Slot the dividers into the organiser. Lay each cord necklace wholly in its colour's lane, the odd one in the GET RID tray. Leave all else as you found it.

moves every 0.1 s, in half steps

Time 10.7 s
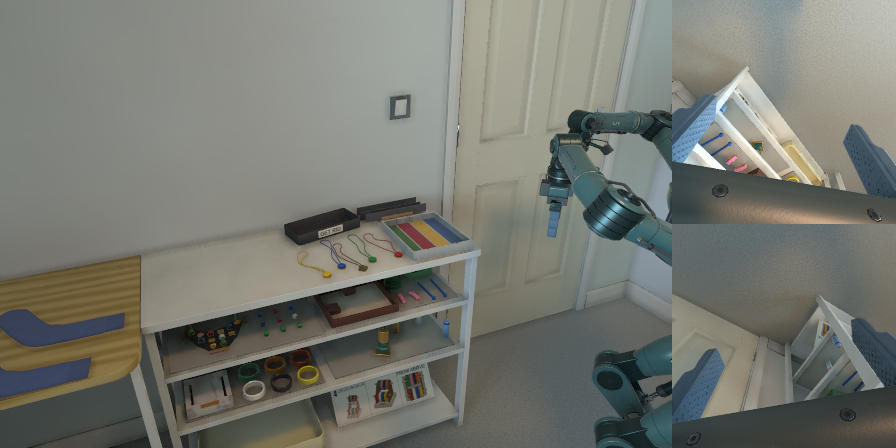C525 R680651618500600499455499411110e751607639 L636646543500600500456500410110e630603470

hold
R500496500 L500496500
R500488500e500488500 L500488500e500488500
R500476500e500476500 L500476500e500476500
R500464500e500464500 L500466500e500464500
R500456500e500458500 L500456500e500458500
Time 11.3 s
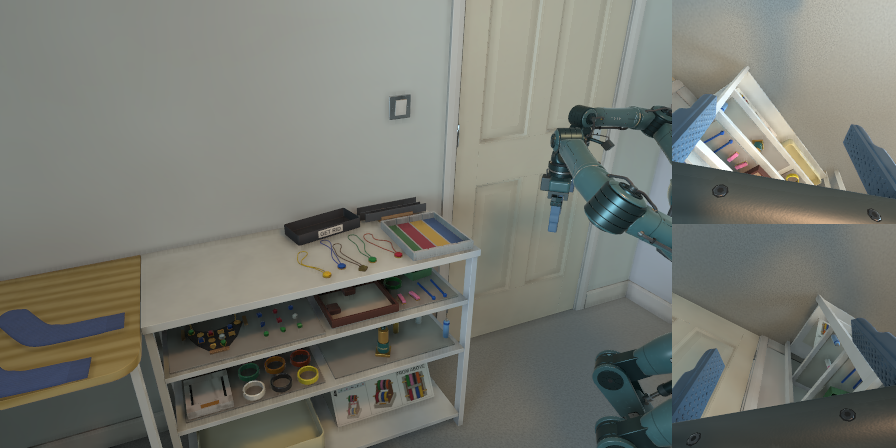C525 R680647618500600499455499411110e751603639 L636642543500600500456500410110e630599470

R500446500e498452498 L500446500e502452500
R500450500e500456500 L500450500e502454500
R500456500e500458500 L500456500e500458500
R500460500e500458500 L500460500e500458500
R500458500e500456500 L500458500e500458500
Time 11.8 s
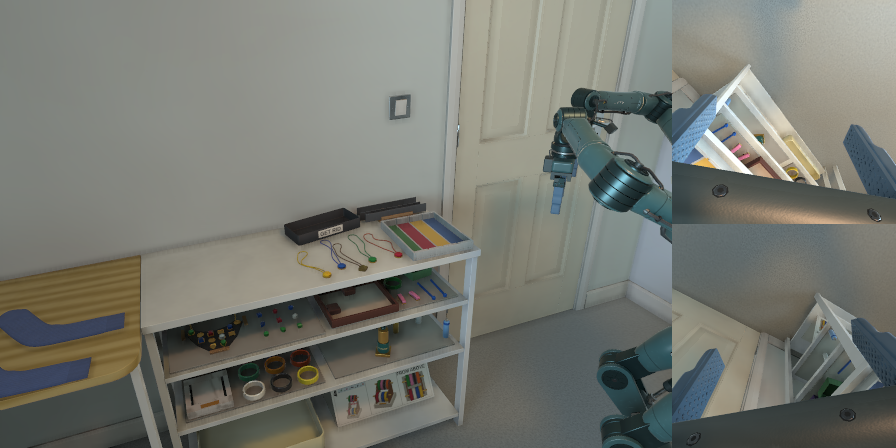C525 R680633618500600499455499411110e750591639 L636629543500600500456500410110e630587470

R500456500e500456500 L500456500e500456500
R500456500e500456500 L500456500e500456500
R500460500e500458500 L500458500e500456500
R500460500e500458500 L500458500e500458500
R500460500e500458500 L500458500e500460500
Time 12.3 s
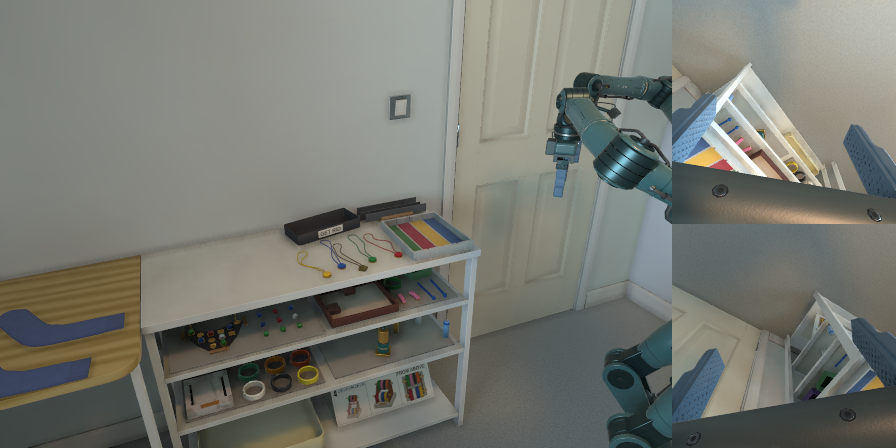C525 R680622618500600499455499411110e750580639 L636618543500600500456500410110e631576470

R500458500e500458500 L500458500e500458500
R500460500e500460500 L500460500e500458500
R500460500e500460500 L500460500e500460500
R500460500e500460500 L500462500e500462500
R500460500e500460500 L500462500e500460500
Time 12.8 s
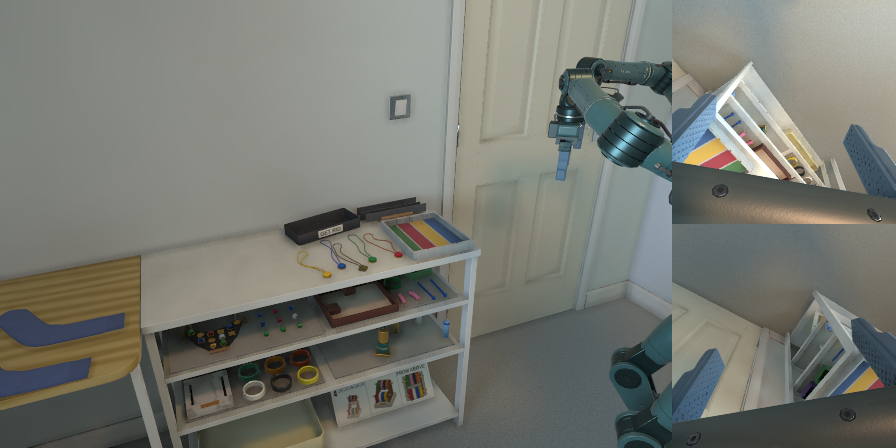C525 R680613618500600499455499411110e750569639 L636608543500600500456500410110e631565470

R500462500e500460502 L500462500e498460500
R500468500e502460502 L500466500e498460500
R500478500e502470502 L500478500e498470498
R500490500
hold
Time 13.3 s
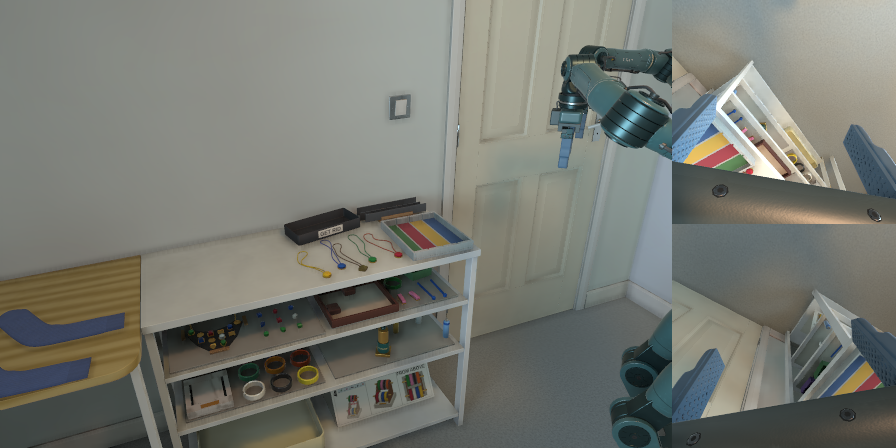C525 R680605618500600499455499411110e751561639 L636600543500600500456500410110e630557470

hold
L500496500
hold
hold
B501501498
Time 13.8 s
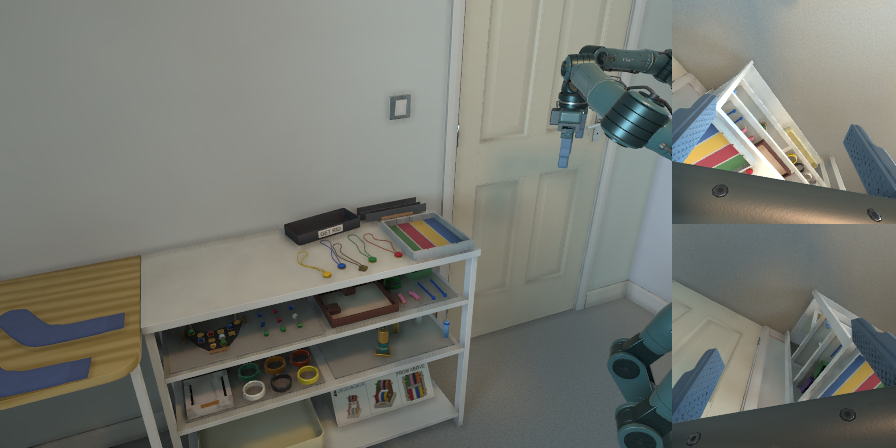C525 R680605618500600499455499411110e751561639 L636600543500600500456500410110e630557470

B502504494
B504507489
B506511485
B508513480
B510516475
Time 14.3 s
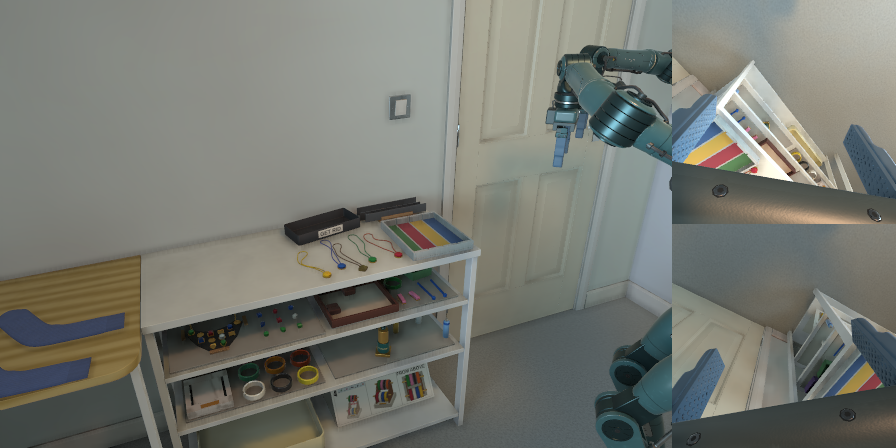C525 R680605617500600499451499413110e752561636 L633600545500600500452500412110e625557472

B512519471
B514522467
B515524463
B517527459
B518529456
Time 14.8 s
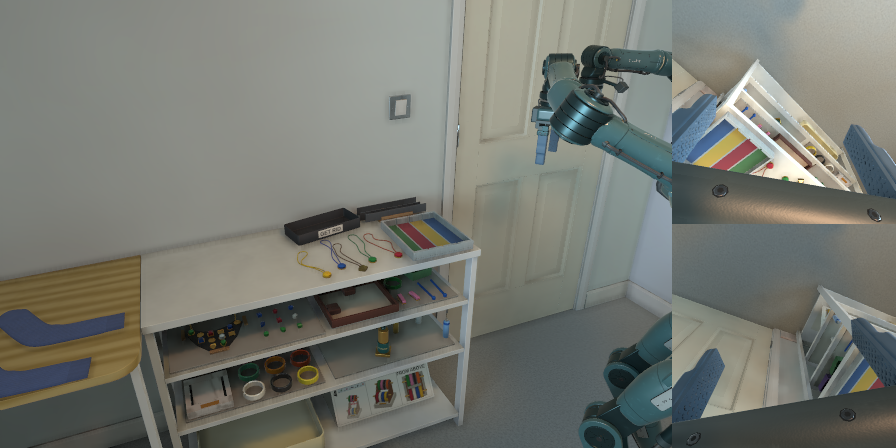C525 R682605617500600499441499419110e755561626 L626600550500600500442500419110e609557479

B520531452
B521533449
B522534446
B523535444
B524537443
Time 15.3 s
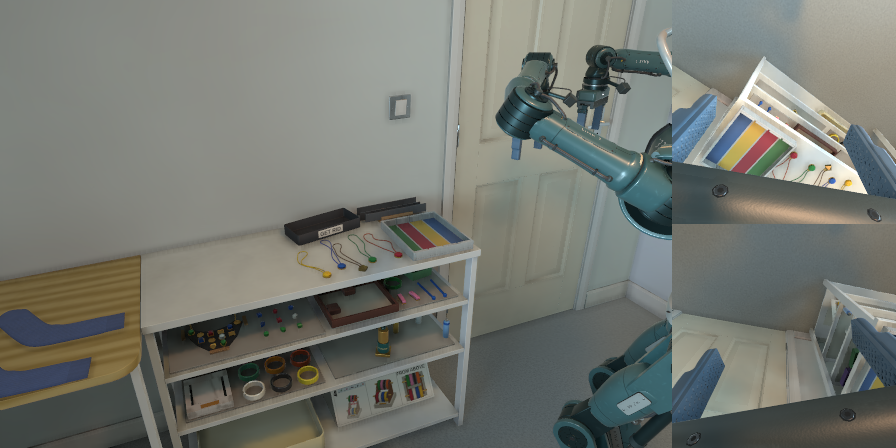C525 R685604615500600499427499432110e758561611 L617600560500600500428500431110e587557494

B525539441
B526539440
B526539438
B526539438
B526540438
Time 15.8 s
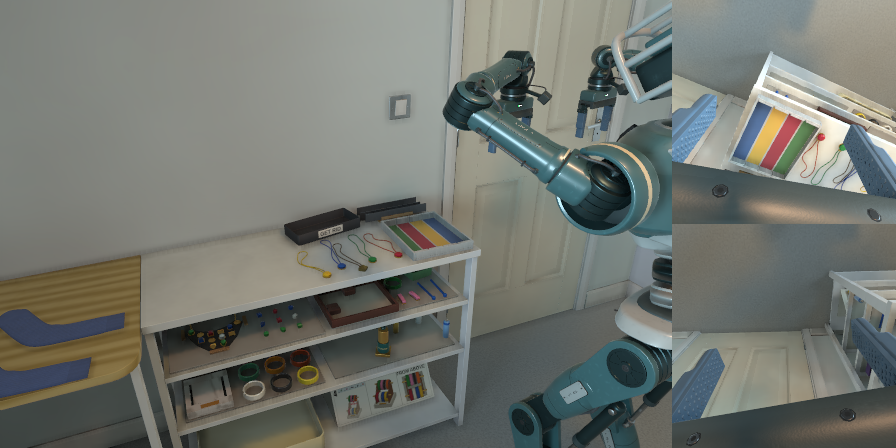C525 R686605613500600499415499448110e758561593 L610600573500600500415500447110e565557516

B526540438
B526540438
B526538440
B525538441
B524537442
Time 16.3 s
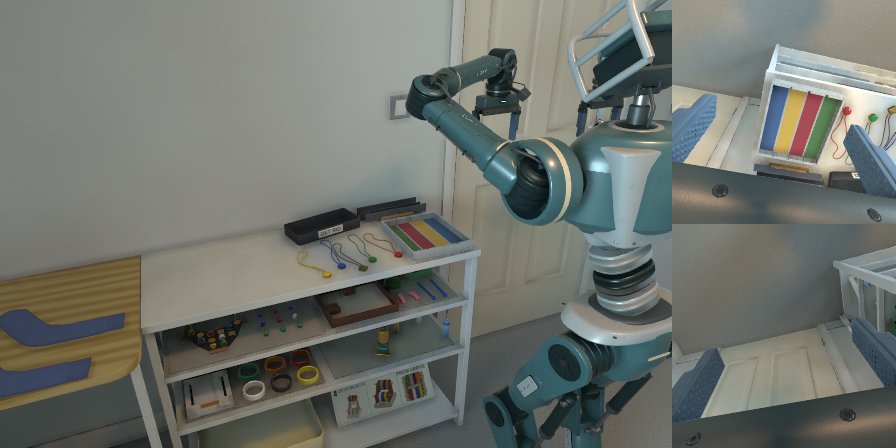C525 R689605610499600499405499470110e753561575 L604600590500600500405500469110e548557543

B523536444
B522534447
B521533449
B520531452
B519529455
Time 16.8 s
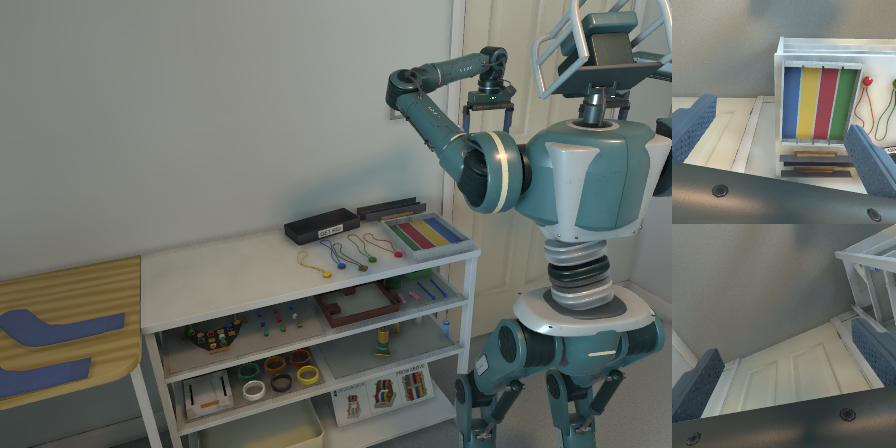C525 R689604607499600499401499489110e746561560 L603600603500600500401500488110e539557568

B517527459
B515525463
B513522466
B512519470
B510516475
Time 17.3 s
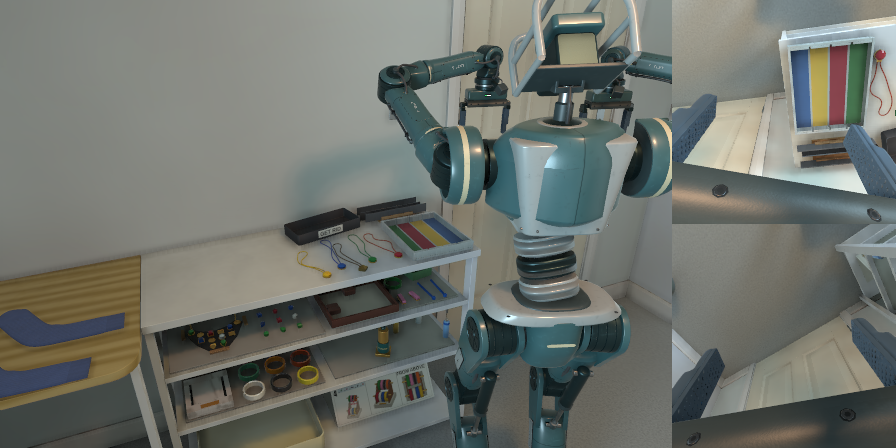C525 R690604606499600500400499501110e740561551 L603600612500600500400500500110e535557586

B508513480
B506510484
B505508489
B503505494
hold
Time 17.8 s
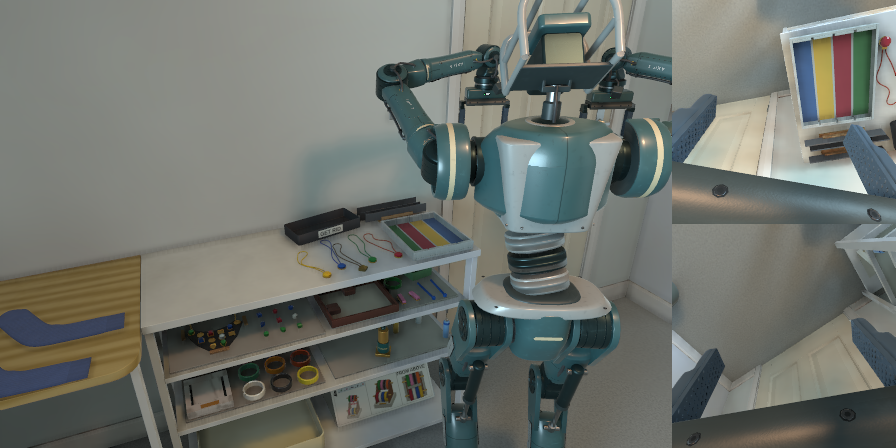C525 R690605605499600500400499507110e737561548 L604600617500600500400500506110e534557594

hold
hold
hold
hold
L486516514500486500460
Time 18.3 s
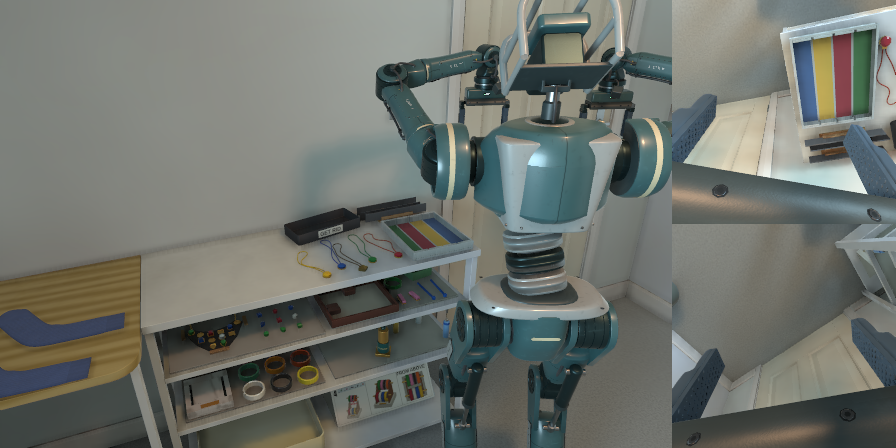C525 R690604605499600499400499507110e737561548 L604600617500600500400500506110e534557594

L470532530500470500460
L451550548500456500460
L444560557500446500460
L439566562500440500460
L439566564500440500460
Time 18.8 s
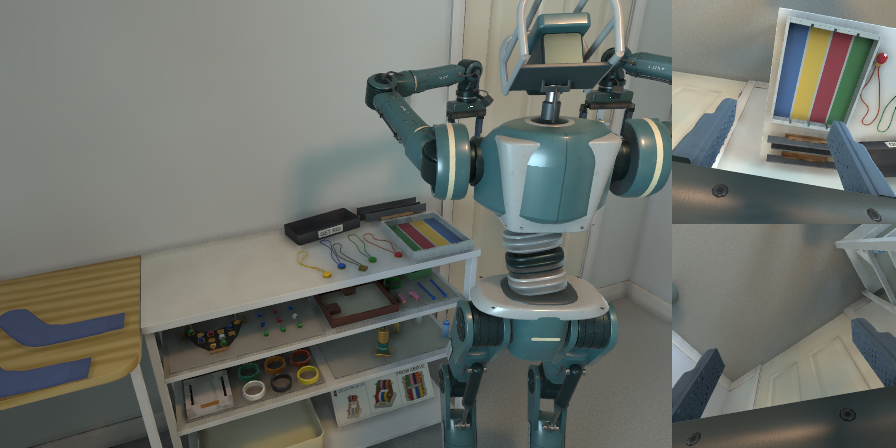C525 R690604605499600500400499507110e737561548 L592613629500600499406500466074e527564594

L437566564500440500460e472528498
L437566564502440500467e478526499
L437566564502440500500e484528502
L437566564500440500500e487534504
L437568564500438498500e491534507
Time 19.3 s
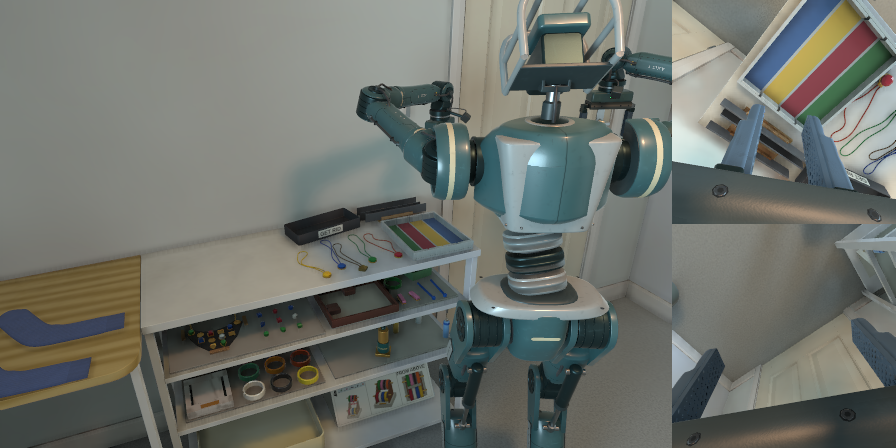C525 R690605605499600500400499507110e737561548 L575630646500600499437499422032e521572595

L436568566502438500500
L436566566504440501500
L438566566504440501500
L436568566506438499500
L438566566506440499500
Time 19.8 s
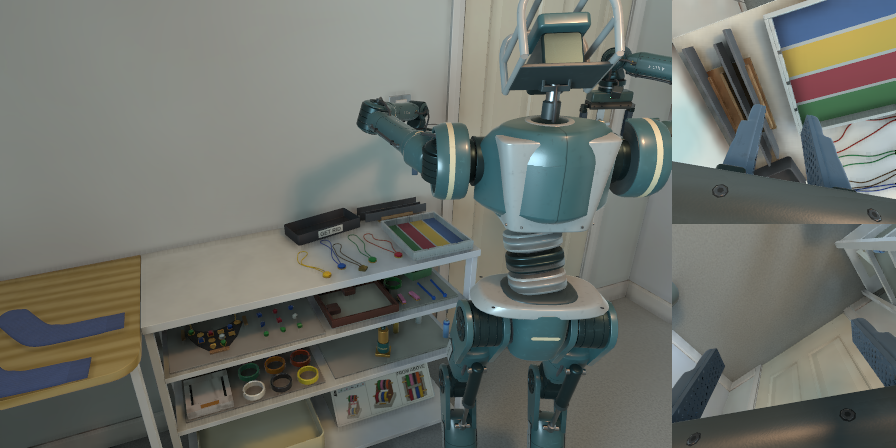C525 R690605605499600500400499507110e737561548 L560646661500600501482501402032e522581597

L439564564508442501500
L443560561508446501500
L455548548506456501500
L469534534504468501500
L485516518504484501500
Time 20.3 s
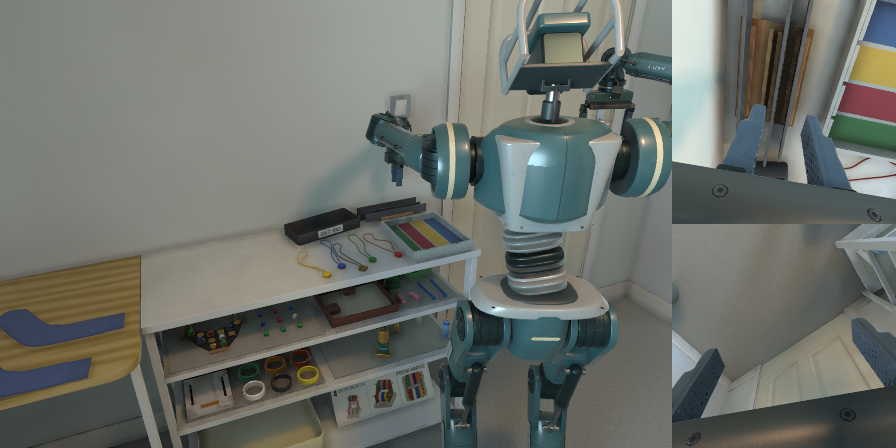C525 R690604605499600500400499507110e737561548 L546661675498600505529506405032e529592601

hold
hold
hold
hold
L499500496 B502501499
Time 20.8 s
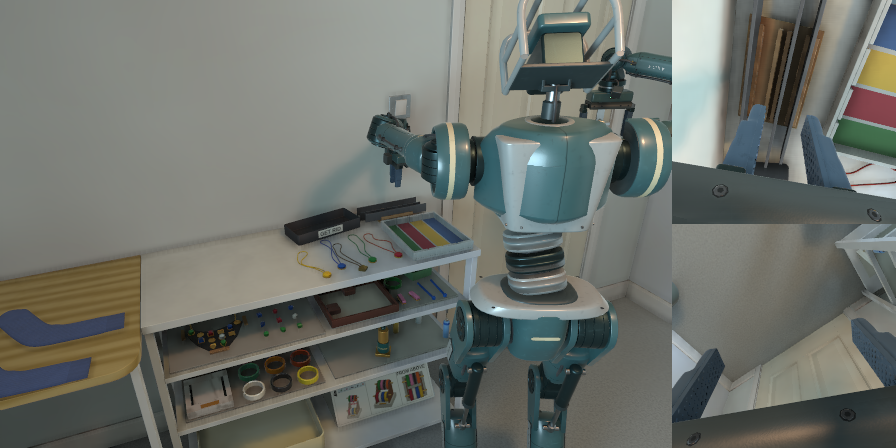C525 R690604605499600500400499507110e737561548 L545663677497600507533507406032e529592602

L498500488500498500500 B505502497
L495502479 B508504495
L496502473500498500500 B510506493
L494500469500496498500 B511507492
L494498469 B511506492
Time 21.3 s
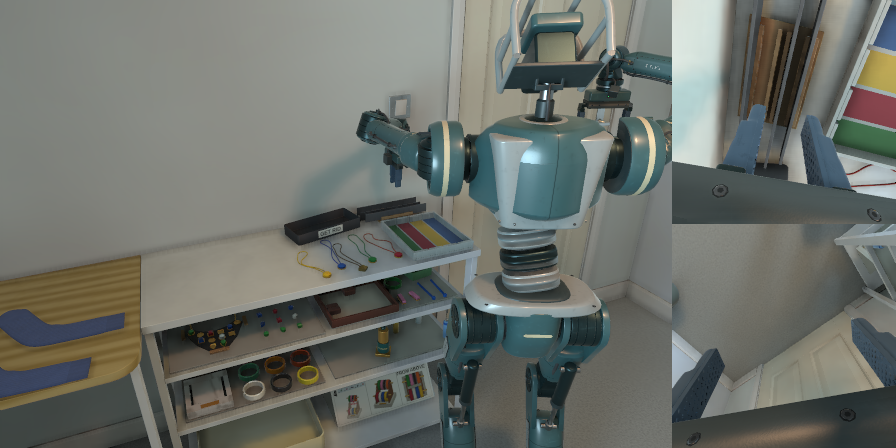C525 R689604608499600500400499509110e736561550 L545663676498600507534507406032e522590604

L494500473498498500500 B510505493
L497500479 B508504494
L500500488500498500500 B505503496
hold
hold
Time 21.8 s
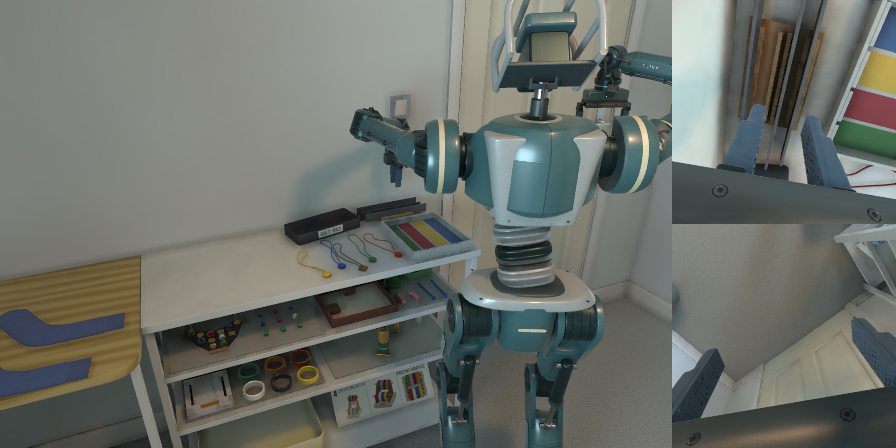C525 R689604610499600499401499511110e735561551 L545663677498600507534507406032e517588607

hold
hold
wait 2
L500500500500500500482
hold
hold
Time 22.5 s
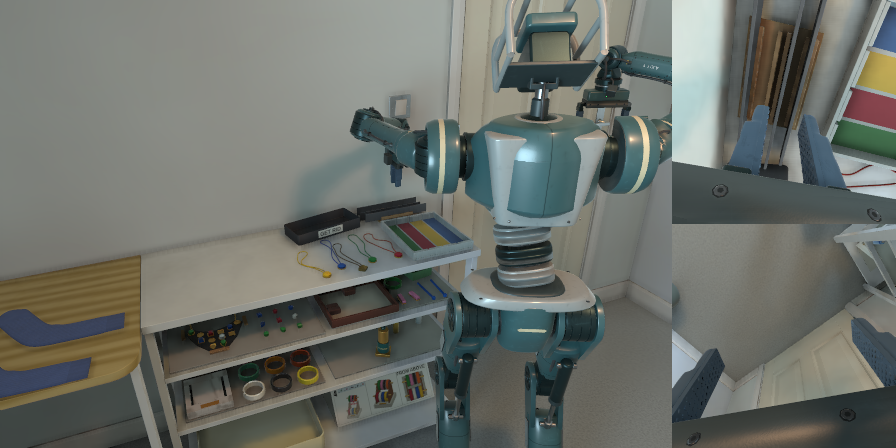C525 R690604610499600500401499511110e735561551 L545663677498600507534507406023e517589607

hold
L500502500
L494518499498500500500
L488542500496500499500
L482568501492498497500
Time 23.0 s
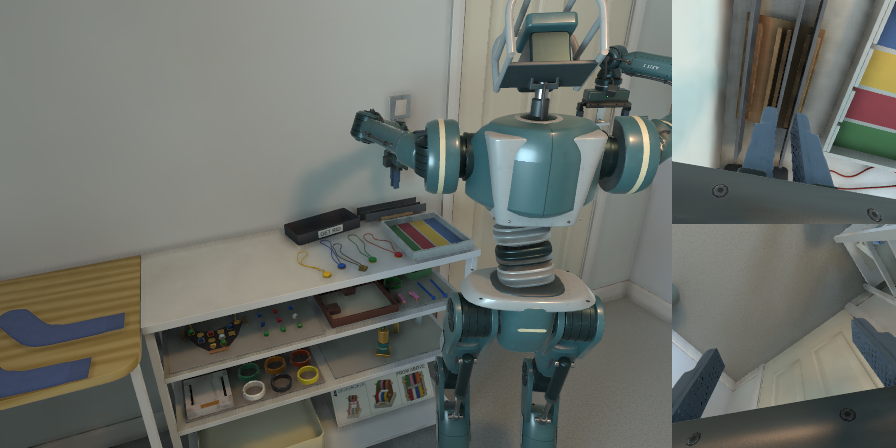C525 R690604610499600500401499511110e735561551 L544667677498600505534506406014e518591607

L478582501490498497500
L478576499492498497500
L486558500494500497500
L492542501
L498536500
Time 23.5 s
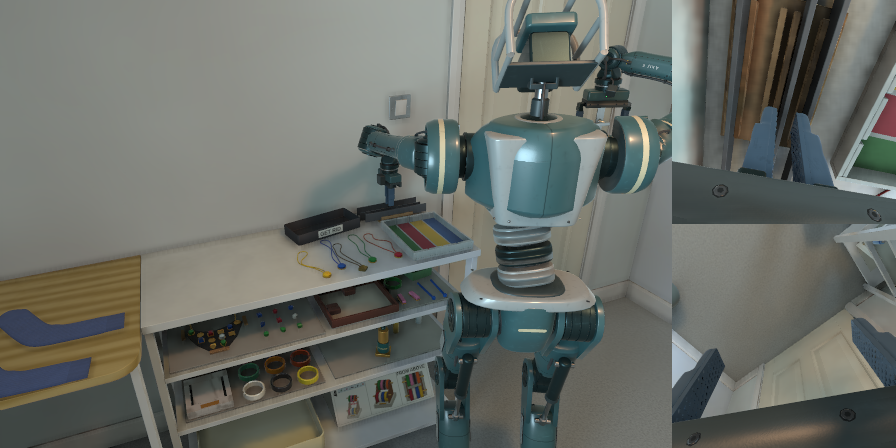C525 R690604610499600500401499511110e735561551 L540684677501600499535499406014e523602609

L500530500
L500530500
L500520502
L500508500
hold
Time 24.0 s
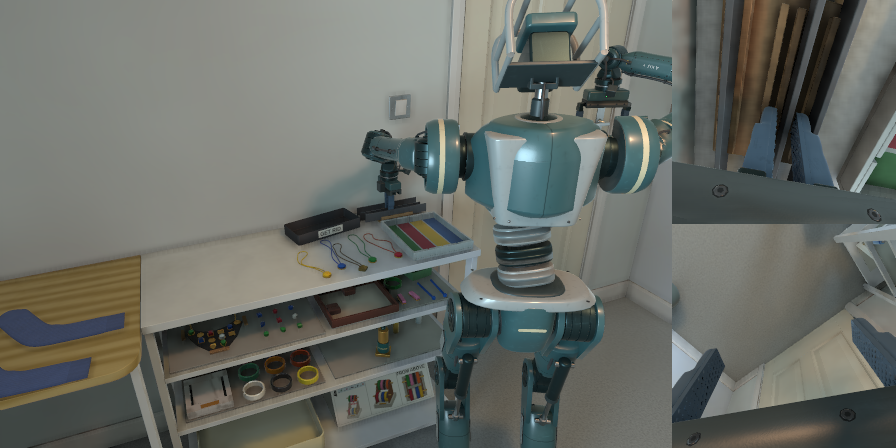C525 R690604610499600500401499511110e735561551 L539690677500600499535499406014e525606610

L500498500500500500486
hold
hold
hold
hold
hold
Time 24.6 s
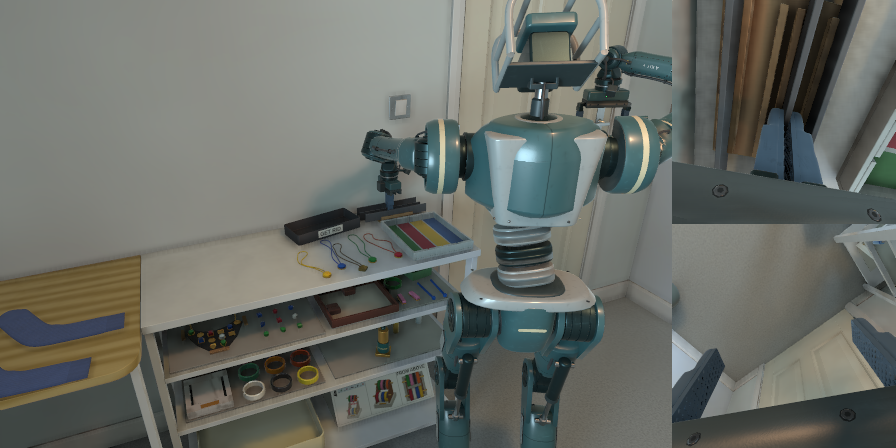C525 R690604610499600500401499511110e735561551 L539690677500600499535499406003e525606610

L500484500
L500466500
L500442500
L503428496500498500500
L514422484500488500500
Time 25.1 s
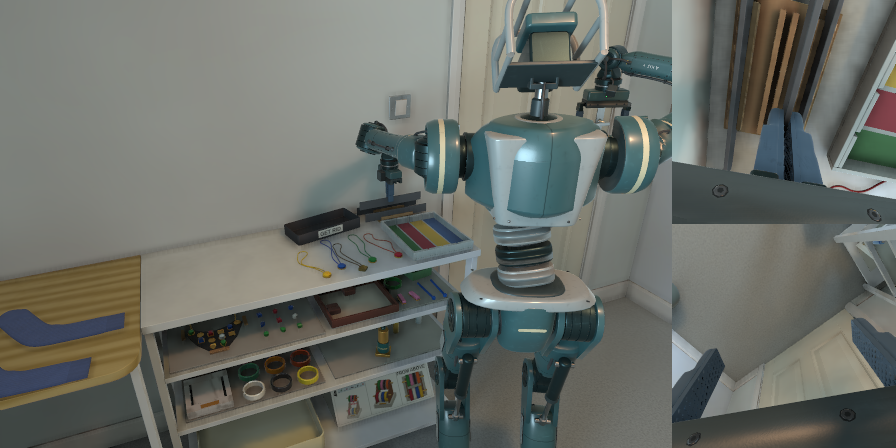C525 R690604610499600500401499511110e735561551 L540677676500600499536499407003e521599609

L528428470500476500500
Re500500500 L541448455498458500500e470452484
L548470446498444500500
L555486439498438500500
L559492438500438500500
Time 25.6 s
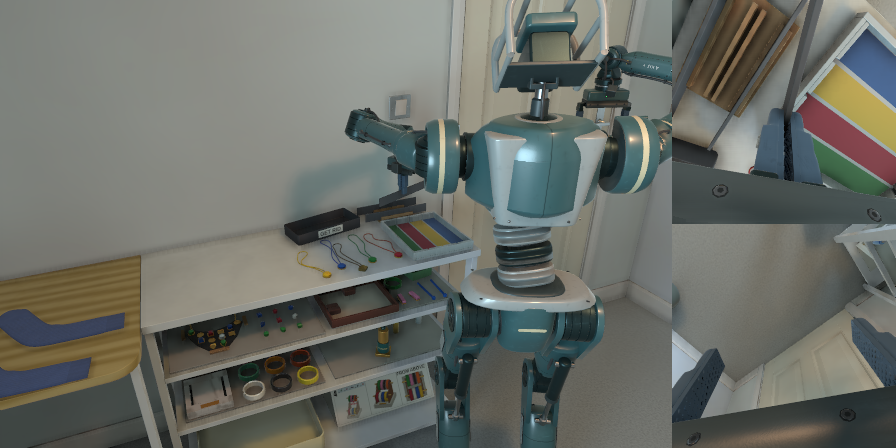C525 R690605610499600499401499511110e735561551 L550667665500600500568500426003e514588605

L559494436498438500500
L562494434498436500500
L562494434498436500500
L559494436500438500500
L559494436500438500500e510480503
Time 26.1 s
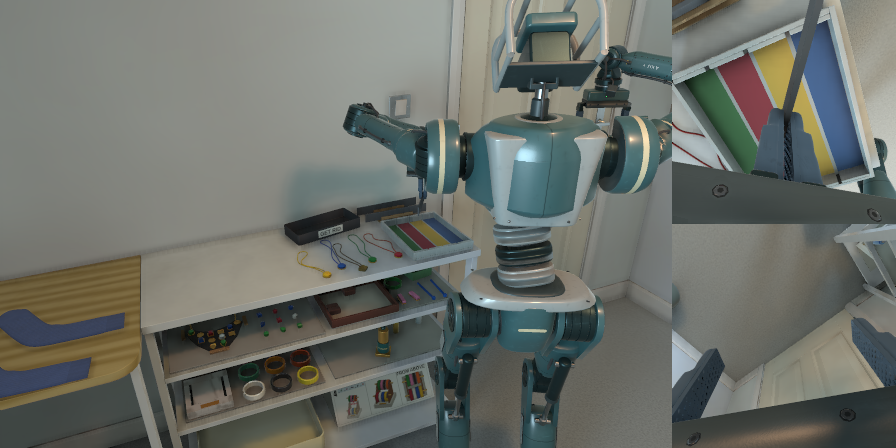C525 R690604610499600499401499511110e735561551 L568665647500600500598500479003e512584604

L559492436498436500500e515478506
L559492436498438500500
L555494441498442500500
L545496452500454500500
L531496466500466500500
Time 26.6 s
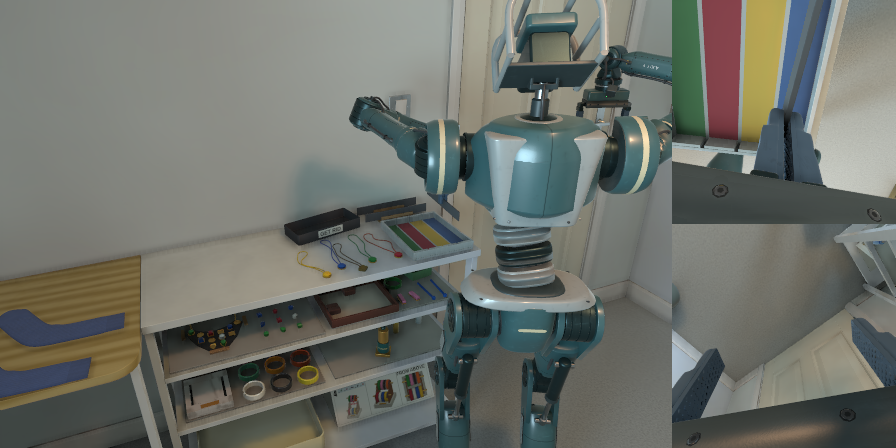C525 R690604610499600500401499511110e735561551 L580664633500600500597500524003e517580606

L517498482500482500500
hold
hold
hold
L493520505502500500500
L486540512504498501500
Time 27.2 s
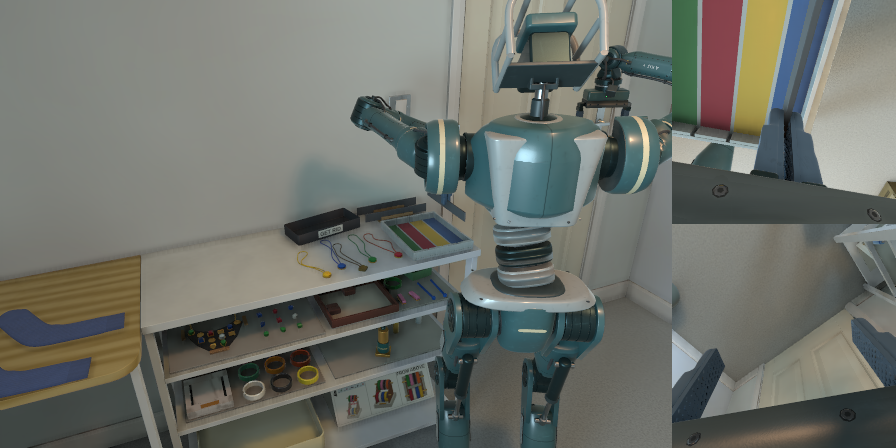C525 R690604610499600500401499511110e735561551 L582665631500600501595500531003e518580606

L477560517506498501500
L475566519508498503500
L484560512
L495546503504500501500e511516508
L500532500
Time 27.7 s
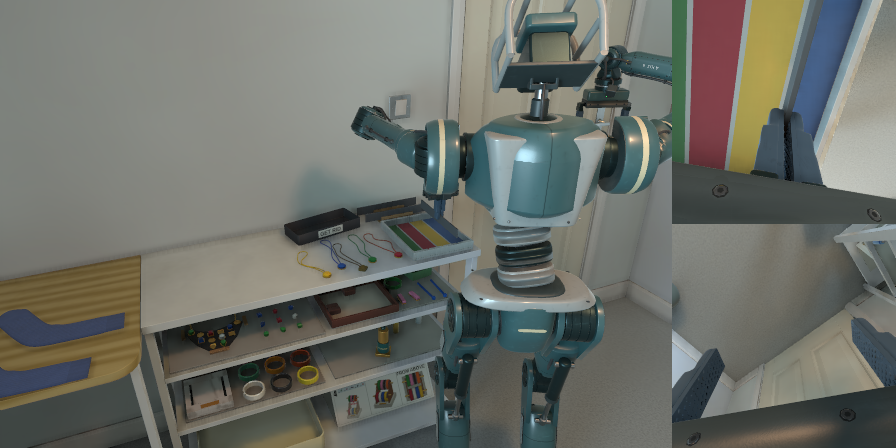C525 R690604610499600500401499511110e735561551 L578680635498600505595500533003e519587608

L500524498
L501520496
L503516494498500500500
L500518498494500499500
L500518502490500497500
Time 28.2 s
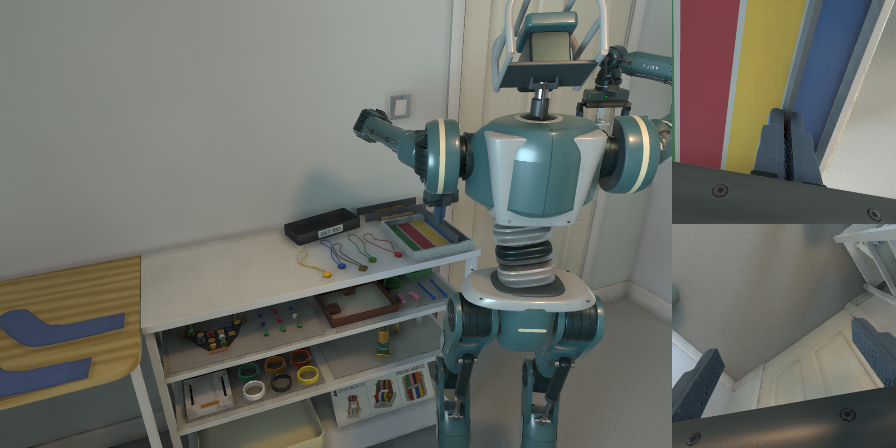C525 R690605610499600500401499511110e735561551 L578684634498600504594500533003e520590608

L497512504492500497500
hold
L498504502
hold
L498506502
L498514502
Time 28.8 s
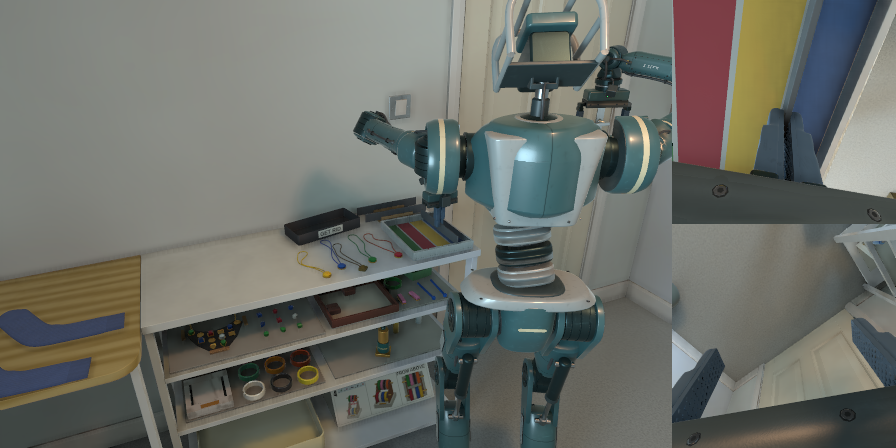C525 R690604610499600500401499511110e735561551 L578686634500600500595500533003e520591609

L498522502
L498528500
L498526500
L498518500
hold
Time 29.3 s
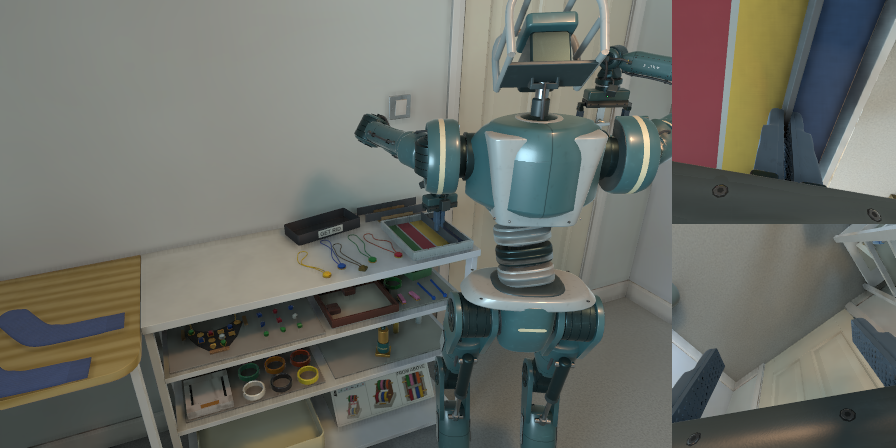C525 R690604609499600500401499511110e735561551 L578690634500600500595500533003e521593609

L498514502
hold
L498512502498500500511
L498508502
L498504502
L498502502
hold
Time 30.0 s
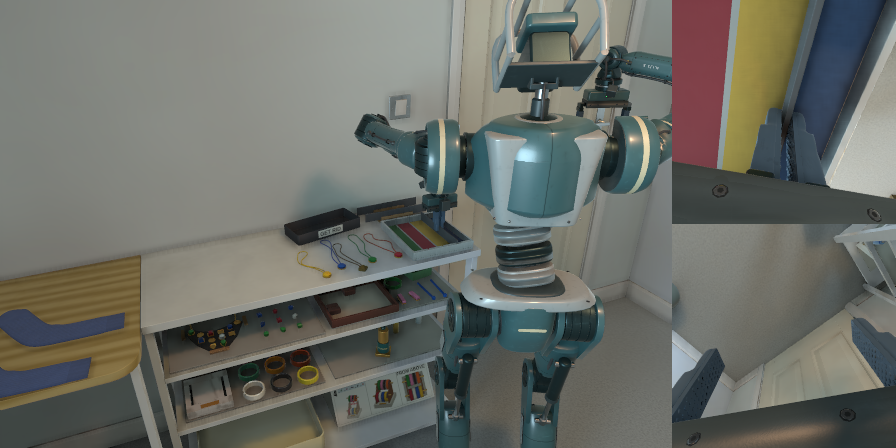C525 R690605610499600500401499511110e735561551 L578690634500600500595500533011e521593609

L500502500
hold
hold
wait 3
L500476500
L498450502
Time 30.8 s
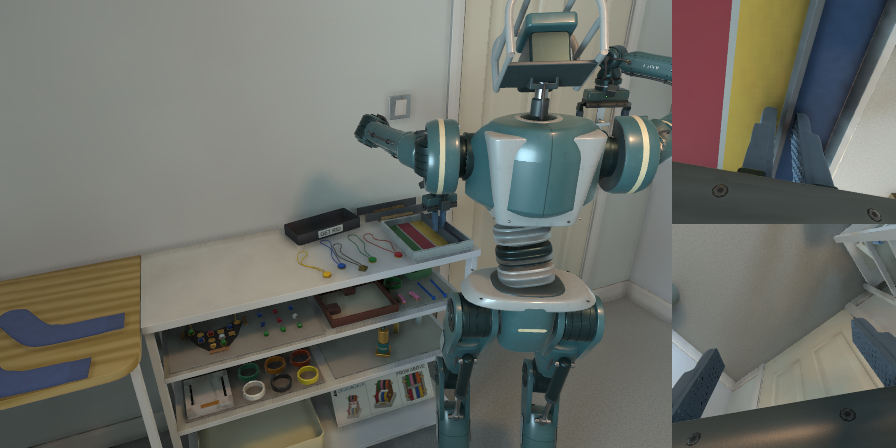C525 R690604610499600500401499511110e735561551 L578688634500600499595500533014e521593609

L493424507
L486414514500504500500e478454485
L478428525500522500500e480462485
L473454533502542500518e484478488
L466476540502554502500e489494492
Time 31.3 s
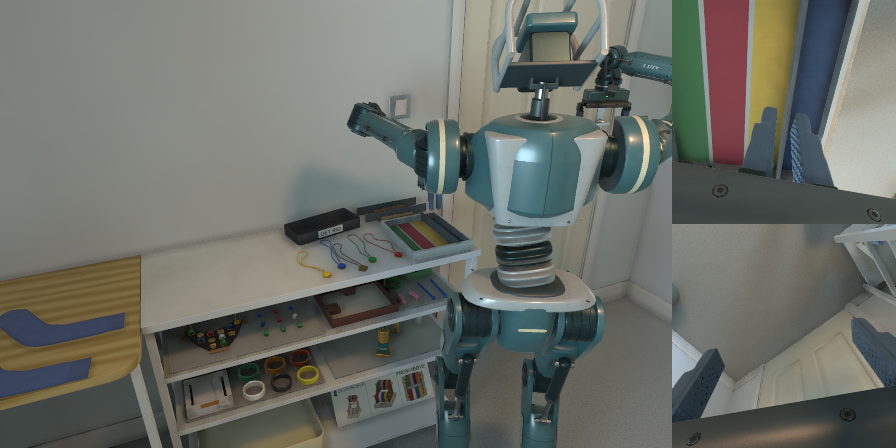C525 R690605610499600500401499511110e735561551 L575672638500600500597500523014e515584605

L463484545500558500500e489496492
L459492549500560500500e491504495
L456494552500560500500
L454494552502560500500
L456494552502560500500
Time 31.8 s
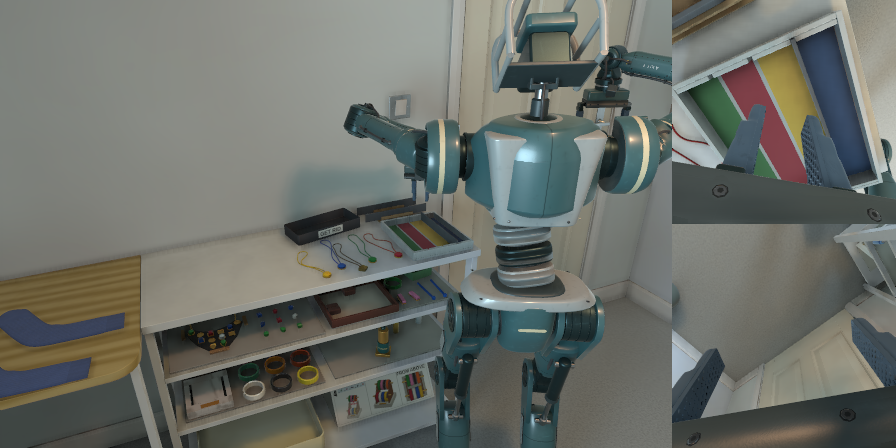C525 R690604610499600500401499511110e735561551 L563668651500600500594500466032e513585604

L456494552502560500500
L456496552500558502500
L456494552500558502500
L456494552502560500500
L457494550502558500500
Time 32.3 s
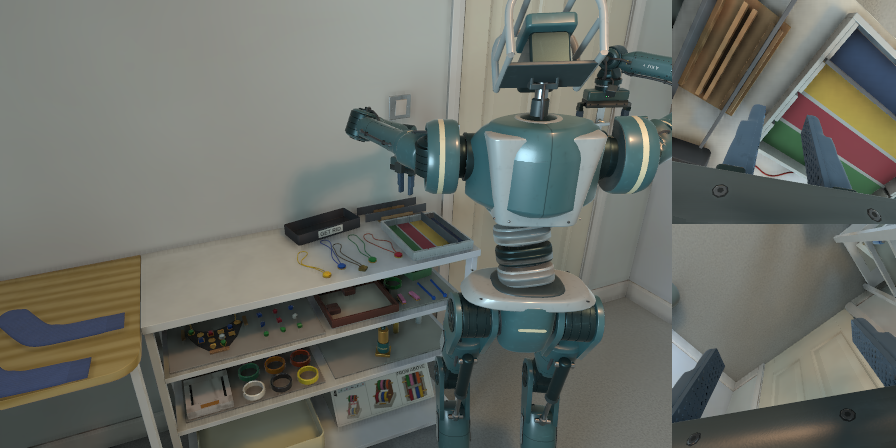C525 R690604610499600500401499511110e735561551 L552666665500600500564500423032e514588605

L459496547502554500500
L468496538502544500500
L478498527500532500500
L490498515500516500500
hold
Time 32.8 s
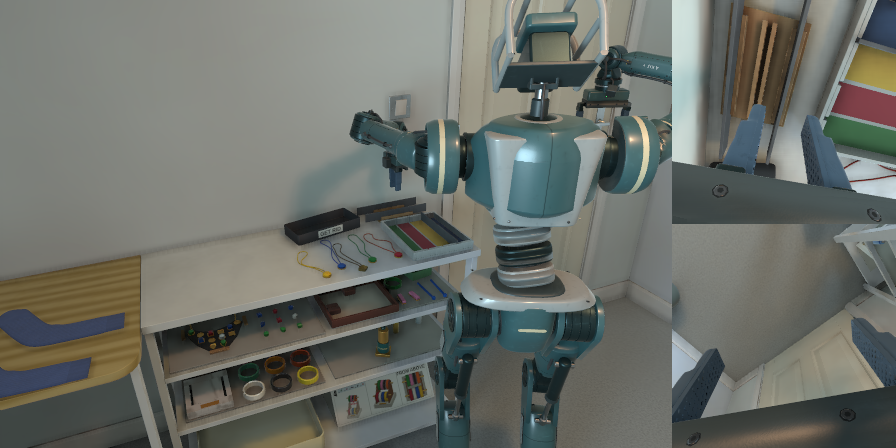C525 R690604610499600500401499511110e735561551 L544665674501600500535499406032e517591607

hold
L500520498502500500490
L500544498
L501568496
L502576498
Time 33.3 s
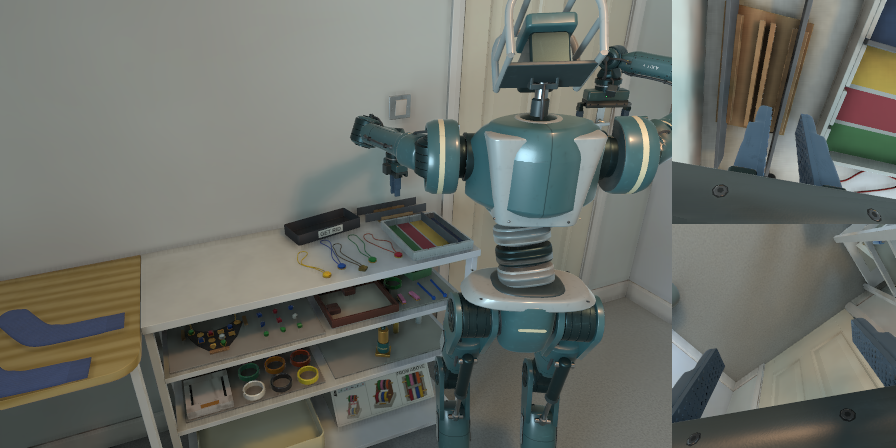C525 R690604610499600500401499511110e735561551 L544671673500600500535500406022e518594607

L500572498500500502500e519534509
L500562498e519530509
L500550500500500500500e517524506
L500540500
L500522500
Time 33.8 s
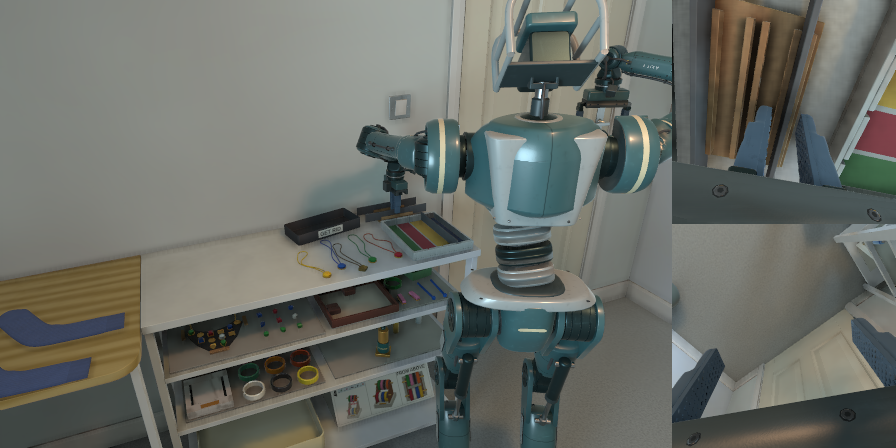C525 R690604610499600500401499511110e735561551 L544688673500600500535500406022e522602609

hold
L500500500
L500500500500500500478
hold
hold
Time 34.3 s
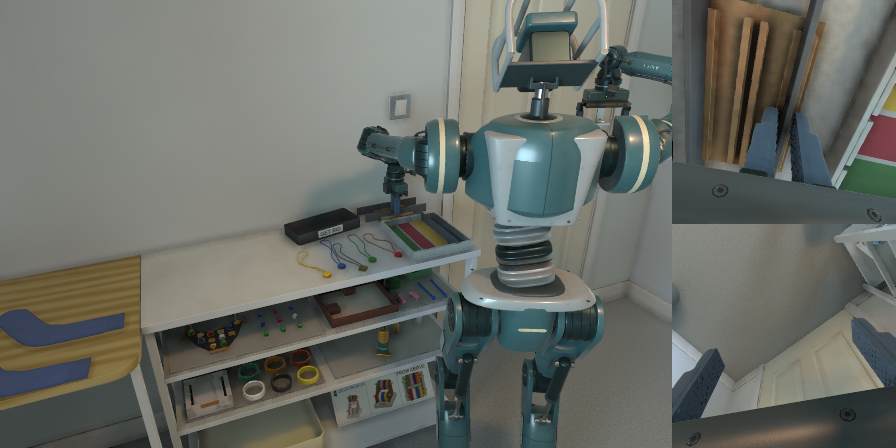C525 R690605610499600500401499511110e735561551 L545690673500600500535500406013e522603609

hold
hold
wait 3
L500484500
L500464500
L500440500
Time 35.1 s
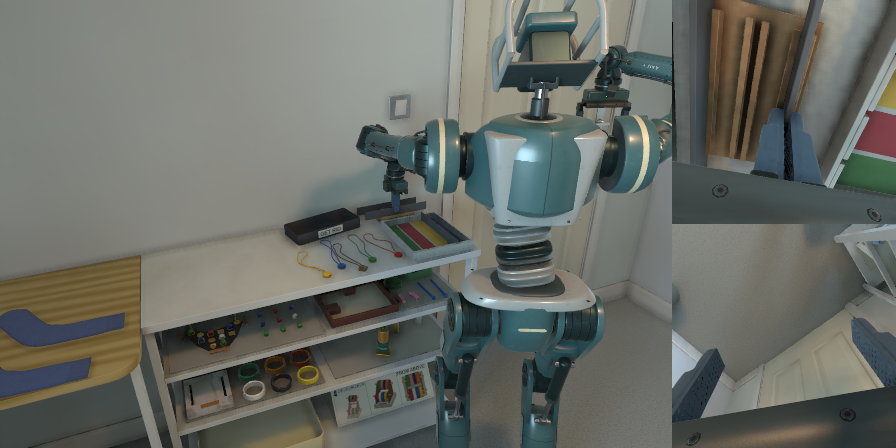C525 R690605610499600500401499511110e735561551 L545686673500600500535500406003e521601609

L501426494500498500500
L503422480500488500500
L507430465498476500500
L509450453498458500500
L509470449498444500500
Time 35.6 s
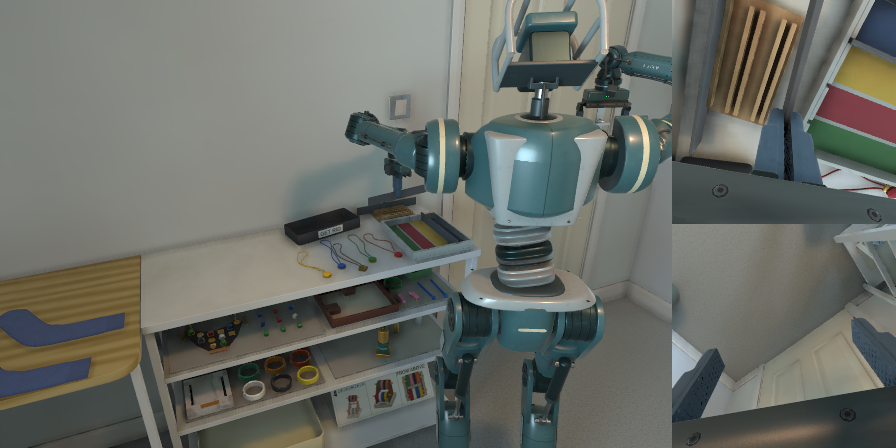C525 R690604610499600500401499511110e735561551 L546669667500600500550500414003e512590604

L510486443498438500500
L511492437500438500500
L511492433500438500500e468478471
L511492433498438500500
L513494433498436498500
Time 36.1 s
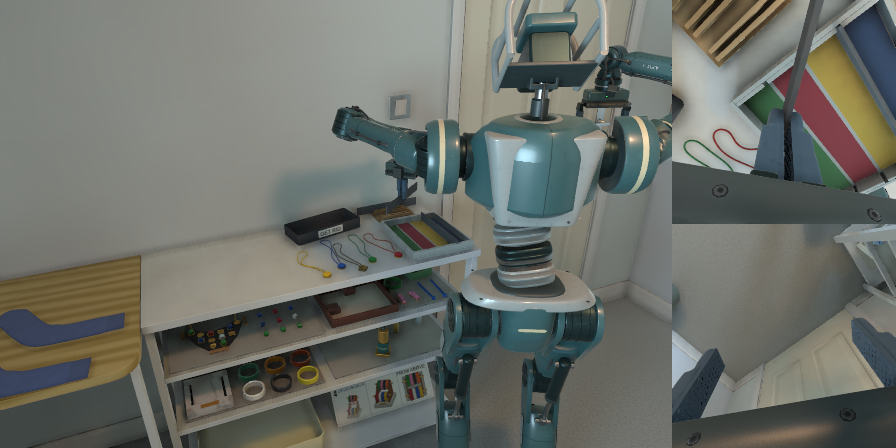C525 R690605610499600499401499511110e735561551 L548666652499600501585501448003e504585597

L511494433498436500500
L511494433498436500500
L511494435498438500500
L513494437500440500500
L510494441500442500500e481492477
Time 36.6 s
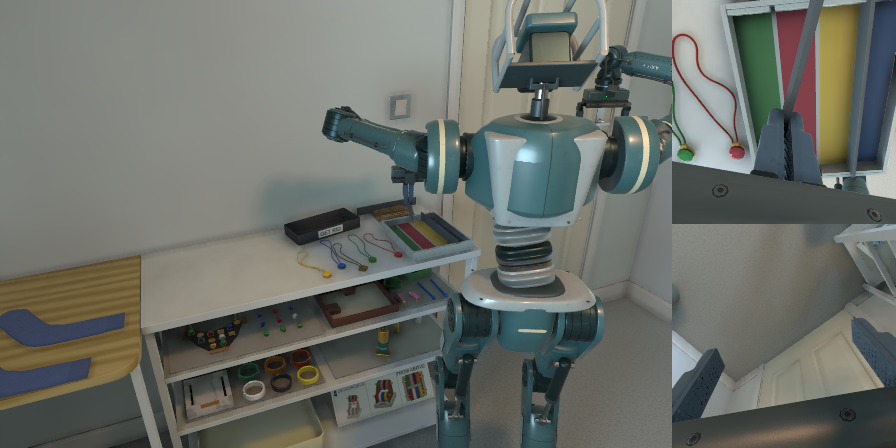C525 R690604610499600500401499511110e735561551 L552664633500600500600500507003e497583590

L509494451498452500500
L507496465498466500500
L504498482500482500500
L501498494500494500500
hold
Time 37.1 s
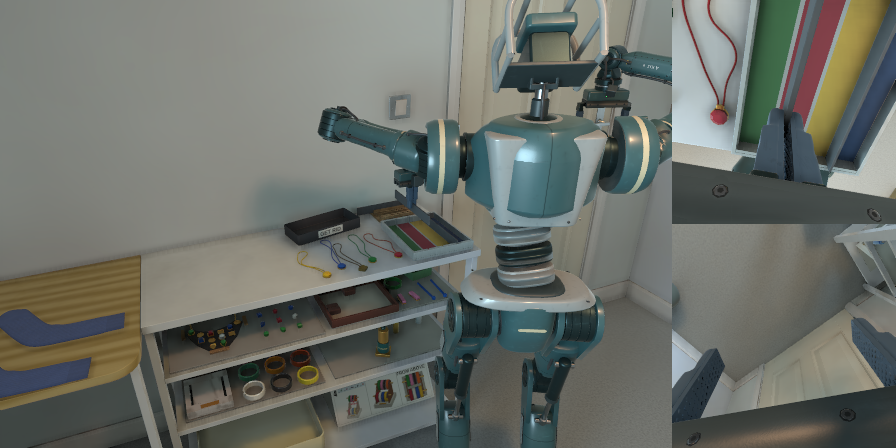C525 R690604610499600500401499511110e735561551 L553663626500600500594500533003e494583587

hold
L500522500502500500500
L500544500504500503500
L500562500508500503500
L502568500508500503500e506536513
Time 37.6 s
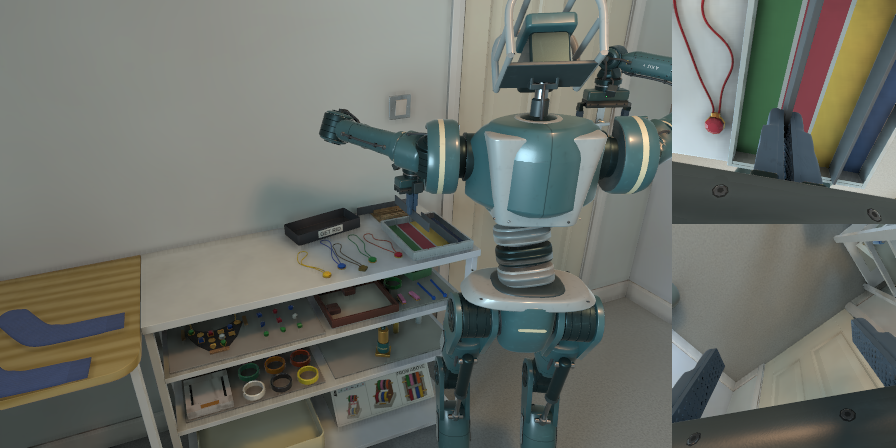C525 R690604610499600500401499511110e735561551 L553671626498600503594501533003e496585589

L502562498506500501500e507536511
L500548500e507526509
L500532502
L500524500
L501518496
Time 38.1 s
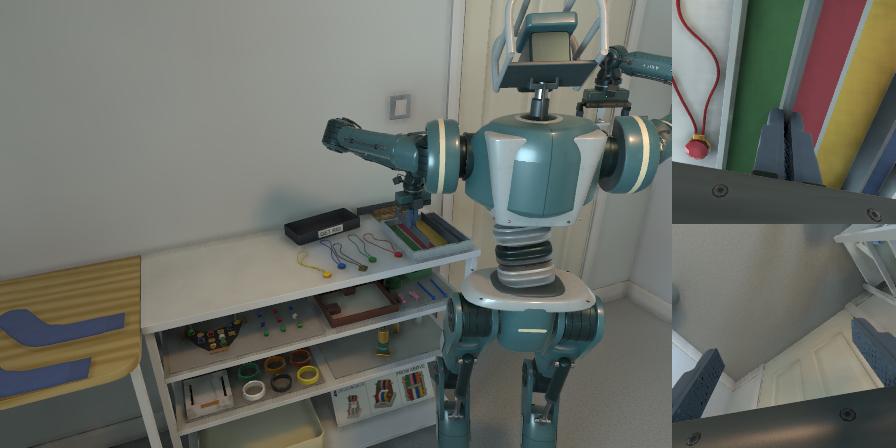C525 R690604610499600500401499511110e735561551 L553682626498600505594501533003e497592591

L501516494498500500500
L501518496494500499500
L500520500490500497500
L500516502
hold
